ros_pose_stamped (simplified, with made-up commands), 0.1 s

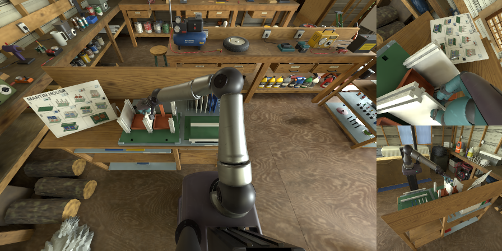R 539 426 177, 28 6 -96, 8 99 9, 0, tips 15 38 125, 25 52 126, 9 54 125, -9 41 58, -19 35 59. Base. Head 0 56. Camera 14 155 808, 56 0 -83, 0 -100 0
pose: {position: {x: 0.5385, y: 0.4261, z: 0.1772}, orientation: {x: 0.046, y: 0.988, z: 0.037, w: 0.142}}
gripper: {position: 0.0000}
thumb: {thumb_x: 0.0151, thumb_y: 0.0382, thumb_z: 0.1246}
index: {index_x: 0.0251, index_y: 0.0522, index_z: 0.1257}
middle: {middle_x: 0.0092, middle_y: 0.0540, middle_z: 0.1251}
ring: {ring_x: -0.0094, ring_y: 0.0408, ring_z: 0.0581}
little: {little_x: -0.0186, little_y: 0.0352, little_z: 0.0594}
base: {forward: 0.0000, left: 0.0000, turn_left: 0.000}
head: {pan: 0.000, tilt: 0.977}

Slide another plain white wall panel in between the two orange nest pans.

pose: {position: {x: 0.5386, y: 0.4262, z: 0.1651}, orientation: {x: 0.046, y: 0.988, z: 0.037, w: 0.143}}
thumb: {thumb_x: 0.0181, thumb_y: 0.0672, thumb_z: 0.1109}
index: {index_x: 0.0202, index_y: 0.0380, index_z: 0.1191}
middle: {middle_x: 0.0055, middle_y: 0.0416, middle_z: 0.1182}
ring: {ring_x: -0.0096, ring_y: 0.0409, ring_z: 0.0576}
little: {little_x: -0.0177, little_y: 0.0353, little_z: 0.0596}
base: {forward: 0.0001, left: 0.0002, turn_left: 0.000}
